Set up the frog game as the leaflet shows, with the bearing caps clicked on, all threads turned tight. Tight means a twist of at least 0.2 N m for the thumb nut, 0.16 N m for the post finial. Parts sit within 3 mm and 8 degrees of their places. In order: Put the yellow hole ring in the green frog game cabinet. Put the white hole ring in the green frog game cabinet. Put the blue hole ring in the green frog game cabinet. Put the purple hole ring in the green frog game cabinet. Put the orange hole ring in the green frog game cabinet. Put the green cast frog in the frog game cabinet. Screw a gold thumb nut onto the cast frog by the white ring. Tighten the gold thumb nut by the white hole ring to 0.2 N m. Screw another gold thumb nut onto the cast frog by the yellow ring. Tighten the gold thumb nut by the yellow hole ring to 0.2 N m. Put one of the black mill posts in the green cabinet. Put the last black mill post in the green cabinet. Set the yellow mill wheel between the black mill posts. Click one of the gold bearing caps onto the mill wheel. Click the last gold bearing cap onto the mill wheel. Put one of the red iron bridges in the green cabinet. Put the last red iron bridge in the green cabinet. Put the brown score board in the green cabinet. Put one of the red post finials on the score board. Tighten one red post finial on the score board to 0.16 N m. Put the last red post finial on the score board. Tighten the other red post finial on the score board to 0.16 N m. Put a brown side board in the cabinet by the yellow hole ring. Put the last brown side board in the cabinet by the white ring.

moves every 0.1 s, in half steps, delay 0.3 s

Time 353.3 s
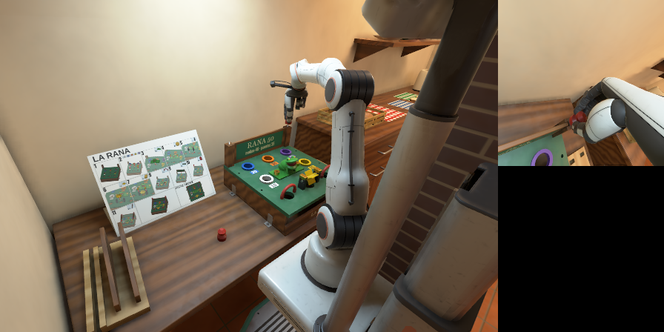C531 R557611554505600505511495599016t522550676i533585678m509588678r485561579l469560572e565539415

R499510498
R499504496500502500500
R499502498500514500500
R499502498500526500500
R499502498500532500500
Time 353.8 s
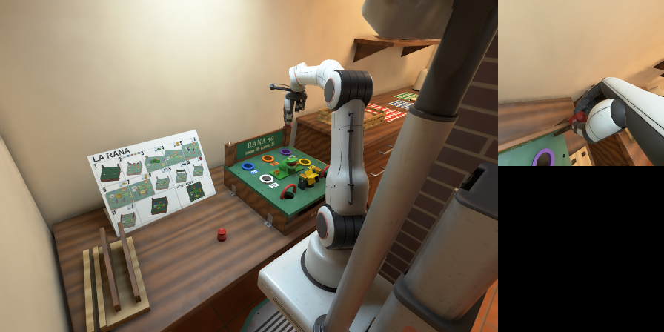C531 R557614555505600505511495599016t522550676i533585677m509588678r485561579l469560572e565540416

R499500498498532499500
R499498498499528498500
R499496498501524498500t502520494m499483492
R499494498500516500500
R499492498
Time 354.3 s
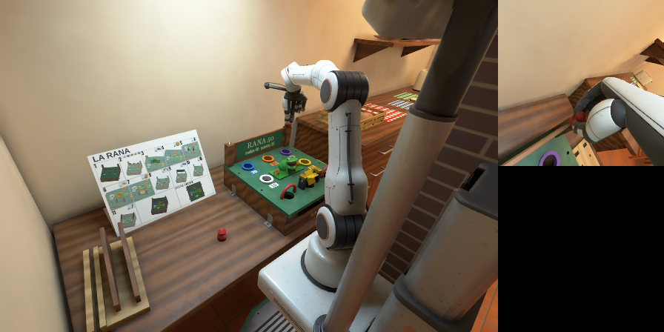C531 R557614555506600504533494594016t522550676i533585678m509589678r485561579l469560572e563541418

R501492496498502499500
hold
hold
R501496496t501515495i499492497m500487494
R501498496t500505498i500497499m500496498
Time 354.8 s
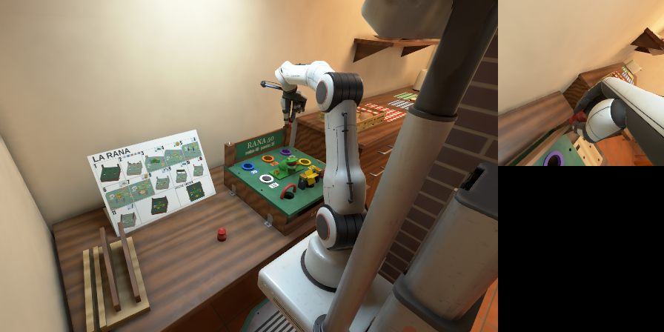C531 R557614555507600503544495590016t521550676i533586678m508589678r485561579l469560572e561542420

Rt500499500i500501500m500501500
Rt500499500i500501500m500502500
R502494499499496504500t500498500i499502500m500502500
R504488501498490508500t500497500i499502500m500503500
R506484502497488510500t500492500i500505500m500505500r500499502l500499502
R510484503497490510500t500486500i500512500m500510500r500500505l500500504
R538492514498494506500t500483500i500514500m500510500r500498505l500498505
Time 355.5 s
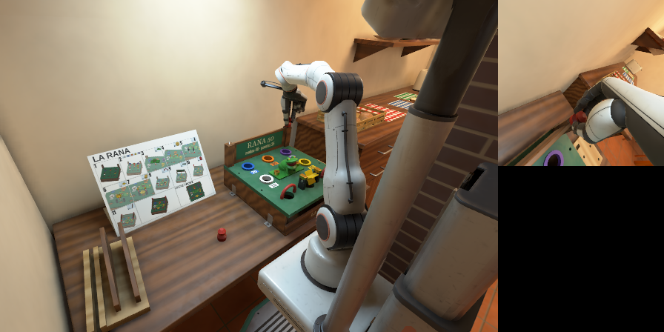C531 R557614555506600502543496590020t522548676i534588678m508591678r485561579l469560572e562542420

R560500523t500491500i500508500m500505500r500497509l502497508
R546502514499500502500i500502500
R516500503t500502500r500501505l501500504
Rr500500503l500500503
Rr500500503
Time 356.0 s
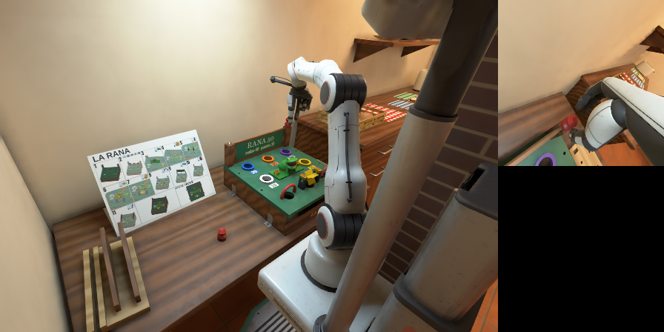C531 R564612558500600500536500593051t522530676i533603678m509602678r485559586l469557578e565543422

R500498500r500499502
R493498508r500499502l501499501
R483498516
R467498511
R455498505
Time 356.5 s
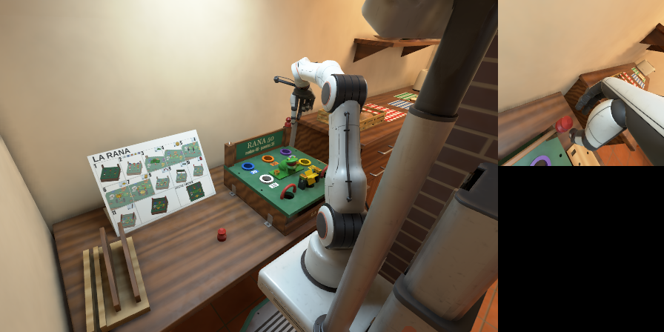C531 R566612559499600500537501593048t522532676i533602678m508601678r486558593l469556584e566544423

R456498514t509503501
R465498525t515507501
R471500518t517514500
R478500495t512520498
R500498460t504511498
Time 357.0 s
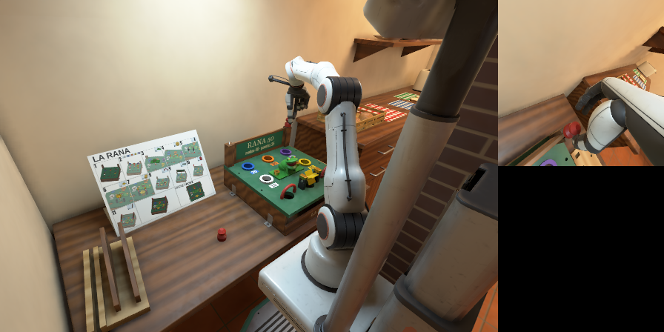C531 R559612562500600499536501593059t510520676i533602678m508601678r486557594l470555585e564546427

R526494443t497500500
R554496468t494496501
R565498507t494495501
R539502524
R497500522
